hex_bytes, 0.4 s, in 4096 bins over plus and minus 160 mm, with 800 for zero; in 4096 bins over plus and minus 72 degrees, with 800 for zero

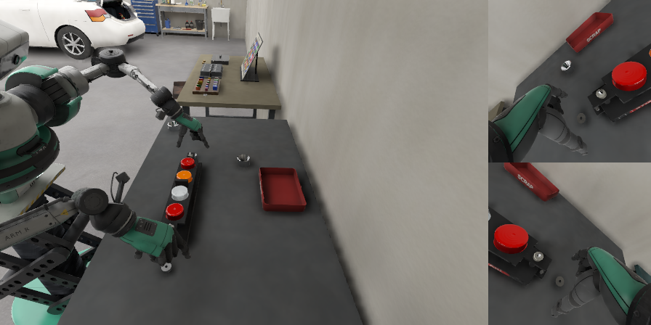R -168 536 350, 1 100 0, 100 -1 3, 71, tips 15 -12 123, 15 105 124, 6 43 75, -10 40 66, -21 39 59. L -181 536 852, -1 100 0, -100 -1 -2, 72, tips 15 12 123, 15 -106 124, 6 -44 74, -10 -41 66, -21 -39 59. Base. Camera 596, 3 58 81, 100 -5 0

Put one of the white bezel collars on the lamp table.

80B80672B8038006EC8D18018FA7CD8026F07967FF7FF7EE80080080080080080080E7FD7207FF7FD91579480073F80B7FB8E77EC800800800800800800800800800800800800
